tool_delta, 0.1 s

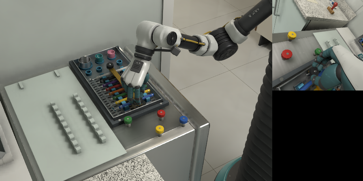R -3 847 910, -1 100 -3, -47 -3 -88, 17, tips 14 29 124, 24 62 125, 6 61 125, -10 40 61, -21 40 55. Base. Camera 901, -1 67 75, 100 1 0

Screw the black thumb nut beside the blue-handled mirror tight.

R500500500499498551485t503514496i498492497m500492497r500501497l500500498 B500500500
